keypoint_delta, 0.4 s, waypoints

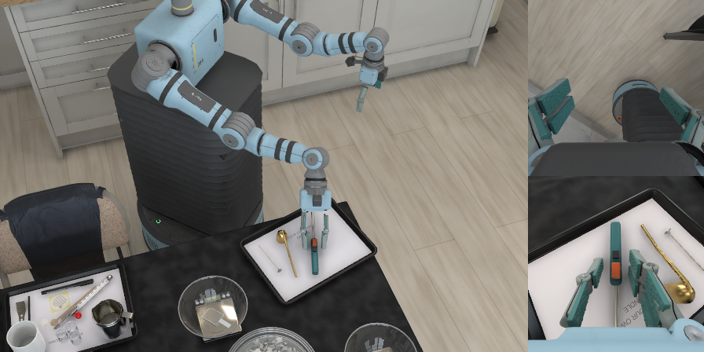R 136 1456 1003, -1 72 -69, -100 0 2, 38. L 330 1403 1526, 0 100 0, -46 0 -89, 120. Camera 1490, 0 76 65, 100 0 0

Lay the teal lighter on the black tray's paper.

R500473504500500500500500500 L500500500
